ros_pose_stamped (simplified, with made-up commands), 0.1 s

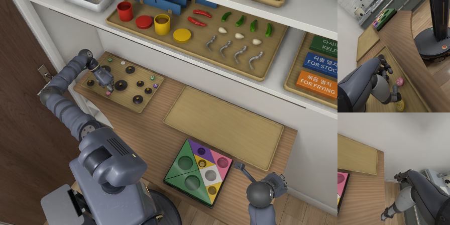R 491 -260 1077, 0 0 -100, 100 0 0, 96, tips 15 -12 123, 21 106 124, 4 106 125, -13 107 122, -28 104 102. L 236 637 867, 0 0 -100, -34 94 0, 20, tips 16 -22 107, 17 -71 108, 6 -44 74, -10 -40 66, -21 -39 60. Base. Camera 91 -295 2043, 26 44 -86, 84 -55 -3
right_pose: {position: {x: 0.4914, y: -0.2601, z: 1.0770}, orientation: {x: -0.707, y: -0.707, z: 0.000, w: 0.000}}
right_gripper: {position: 0.0960}
right_thumb: {thumb_x: 0.0150, thumb_y: -0.0121, thumb_z: 0.1231}
right_index: {index_x: 0.0211, index_y: 0.1057, index_z: 0.1242}
right_middle: {middle_x: 0.0040, middle_y: 0.1063, middle_z: 0.1253}
right_ring: {ring_x: -0.0125, ring_y: 0.1067, ring_z: 0.1216}
right_little: {little_x: -0.0282, little_y: 0.1044, little_z: 0.1022}
left_pose: {position: {x: 0.2362, y: 0.6369, z: 0.8673}, orientation: {x: 0.175, y: -0.985, z: 0.000, w: 0.001}}
left_gripper: {position: 0.0199}
left_thumb: {thumb_x: 0.0165, thumb_y: -0.0224, thumb_z: 0.1067}
left_index: {index_x: 0.0167, index_y: -0.0712, index_z: 0.1076}
left_middle: {middle_x: 0.0063, middle_y: -0.0435, middle_z: 0.0742}
left_ring: {ring_x: -0.0102, ring_y: -0.0399, ring_z: 0.0659}
left_little: {little_x: -0.0212, little_y: -0.0388, little_z: 0.0599}
base: {forward: 0.0000, left: 0.0000, turn_left: 0.000}

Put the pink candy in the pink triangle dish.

right_pose: {position: {x: 0.4916, y: -0.2599, z: 1.0770}, orientation: {x: -0.707, y: -0.707, z: 0.000, w: 0.000}}
right_thumb: {thumb_x: 0.0149, thumb_y: -0.0120, thumb_z: 0.1231}
left_pose: {position: {x: 0.2373, y: 0.6372, z: 0.8481}, orientation: {x: 0.175, y: -0.985, z: -0.001, w: 0.001}}
left_gripper: {position: 0.0201}
left_thumb: {thumb_x: 0.0164, thumb_y: -0.0223, thumb_z: 0.1067}
left_index: {index_x: 0.0166, index_y: -0.0713, index_z: 0.1076}
left_middle: {middle_x: 0.0063, middle_y: -0.0435, middle_z: 0.0743}
left_ring: {ring_x: -0.0102, ring_y: -0.0400, ring_z: 0.0658}
left_little: {little_x: -0.0209, little_y: -0.0387, little_z: 0.0600}
base: {forward: 0.0001, left: 0.0000, turn_left: 0.000}
